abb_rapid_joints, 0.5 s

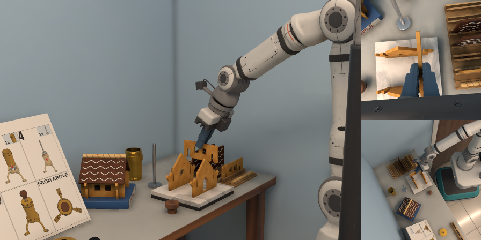R joints -10 -1 123 9 30 163, 521 95 149, 45 15 -88, 34 -94 1, 6. Torso joints 362. Camera -738 961 568, 82 -52 -22, -53 -85 -1
MoveAbsJ [-9.6,-0.7,123.3,8.9,29.5,163.2], vmax, fine, tool0;
g_MoveTo 5.9;
Set_torso [362.3];

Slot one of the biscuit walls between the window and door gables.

MoveAbsJ [-9.4,1.4,125.4,10.6,25.8,161.3], vmax, fine, tool0;
g_MoveTo 6.9;
